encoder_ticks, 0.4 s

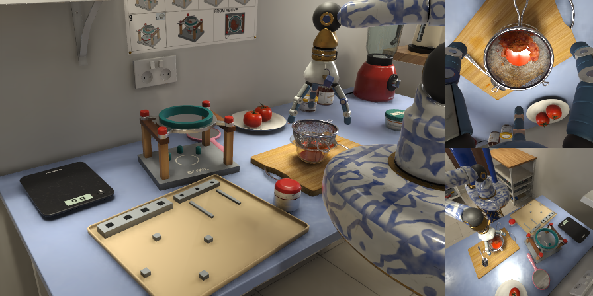R joints 80 77 86 111 -79 81 13, 451 -184 155, 0 0 -100, 95 31 0, 142, tips 0 -84 145, 73 42 145, -73 42 145. Torso joints 574. Base. Camera -169 693 526, 69 -60 -42, -65 -76 1
2953,2921,3023,3314,1150,2971,2192,142,0,-84,145,73,42,145,-73,42,145,574,0,0,2048

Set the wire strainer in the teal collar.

2943,2935,2980,3319,1118,2938,2237,142,0,-85,145,73,42,146,-73,42,145,574,0,0,2048
